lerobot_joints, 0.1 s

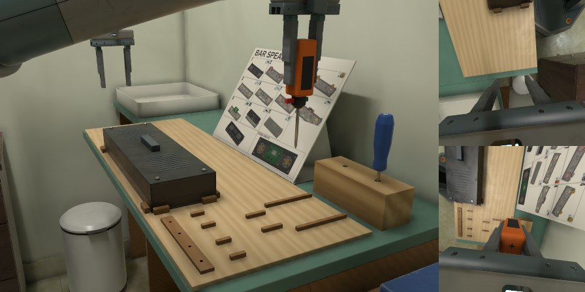R joints 110 39 -96 77 -76 99 -43, 686 -300 1045, 0 1 -100, 99 -14 -1, 42. L joints 96 62 -84 102 95 -100 -57, 574 411 952, 0 0 -100, -99 14 0, 70. Torso joints 609. Base. Camera 97 -878 1167, 54 78 -31, 82 -57 -1
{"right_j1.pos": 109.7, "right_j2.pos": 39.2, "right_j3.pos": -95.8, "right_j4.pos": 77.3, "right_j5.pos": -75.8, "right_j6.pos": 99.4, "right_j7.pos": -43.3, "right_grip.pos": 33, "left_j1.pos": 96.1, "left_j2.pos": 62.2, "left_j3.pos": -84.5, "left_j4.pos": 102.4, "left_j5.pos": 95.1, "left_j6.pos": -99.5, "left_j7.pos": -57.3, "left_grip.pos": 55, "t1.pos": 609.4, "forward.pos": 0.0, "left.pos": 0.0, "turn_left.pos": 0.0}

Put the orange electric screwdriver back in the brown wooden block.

{"right_j1.pos": 108.9, "right_j2.pos": 38.0, "right_j3.pos": -97.3, "right_j4.pos": 64.4, "right_j5.pos": -78.2, "right_j6.pos": 100.0, "right_j7.pos": -55.3, "right_grip.pos": 19, "left_j1.pos": 96.0, "left_j2.pos": 62.3, "left_j3.pos": -84.5, "left_j4.pos": 102.5, "left_j5.pos": 95.1, "left_j6.pos": -99.5, "left_j7.pos": -57.3, "left_grip.pos": 55, "t1.pos": 610.0, "forward.pos": 0.0, "left.pos": 0.0, "turn_left.pos": 0.0}
